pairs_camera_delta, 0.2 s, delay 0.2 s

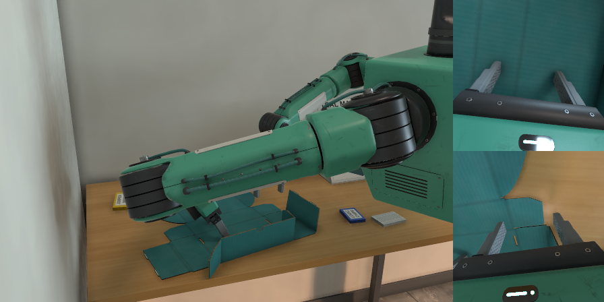R 131 123 1373, -5 95 32, 87 -12 48, 80. L -24 216 1249, 41 76 51, 46 30 -83, 90. Base. Camera 649, 0 -94 -34

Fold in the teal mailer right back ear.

R: position x=+0 y=+48 z=+20 rotation rx=+0.1 ry=+0.0 rz=+0.1 | L: position x=+3 y=+16 z=+4 rotation rx=-0.2 ry=+0.3 rz=+0.5 grip=+1 | base forward=+0 left=+0 turn_left=+0.0
